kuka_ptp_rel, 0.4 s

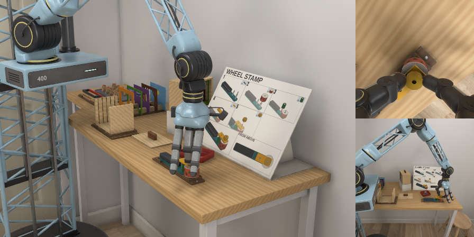R joints -17 49 -12 95 15 38 56, 764 99 74, -1 1 -100, 50 -87 -1, 23, tips 0 -25 175, 30 106 172, 0 21 178, -30 101 174. Torso joints 610. Base. Camera 1678 -856 609, -68 67 -30, 70 71 0

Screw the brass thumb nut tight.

PTP_REL {A1 -4.59, A2 1.02, A3 -6.53, A4 0.01, A5 7.18, A6 1.32, A7 21.52}
GRIP(9.1)
SET_thumb({thumb_x 0.0, thumb_y -8.9, thumb_z 2.1})
SET_index({index_x 0.0, index_y -3.1, index_z 1.1})
SET_middle({middle_x 0.0, middle_y 9.5, middle_z 3.2})
SET_ring({ring_x 0.0, ring_y -6.3, ring_z 4.0})
